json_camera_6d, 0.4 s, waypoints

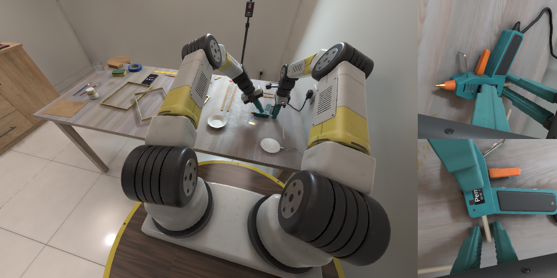R 389 -143 970, 0 67 75, 18 -73 65, 20. L 310 -171 959, 61 60 52, 77 -31 -55, 0. Camera 650, 0 -66 -75
{"right": {"position": [0.389, -0.143, 0.970], "rotation": [-0.983, -0.138, 0.122, 0.184, -0.733, 0.655], "gripper": 0.020}, "left": {"position": [0.310, -0.171, 0.959], "rotation": [0.177, -0.736, 0.653, 0.775, -0.305, -0.554], "gripper": 0.000}}

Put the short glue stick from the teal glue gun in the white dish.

{"right": {"position": [0.390, -0.143, 0.970], "rotation": [-0.984, -0.131, 0.116, 0.175, -0.733, 0.657], "gripper": 0.000}, "left": {"position": [0.310, -0.171, 0.959], "rotation": [0.177, -0.736, 0.653, 0.775, -0.305, -0.554], "gripper": 0.000}}
